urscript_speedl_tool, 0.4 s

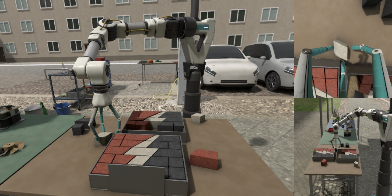R -199 363 655, -1 100 0, 56 0 83, 69, tips 0 -41 199, 35 20 199, -36 21 199. Base. Camera 404, -1 28 96, 100 2 0

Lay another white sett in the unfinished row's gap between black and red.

speedl(in_tool([0.000, 0.001, -0.001, -0.01, -0.02, 0.00]), a=5)
rq_move(166)
set_thumb([0.000, -0.008, 0.001])
set_index([-0.012, -0.006, 0.000])
set_middle([0.013, -0.007, 0.000])
set_base([0.000, 0.000, 0.000])
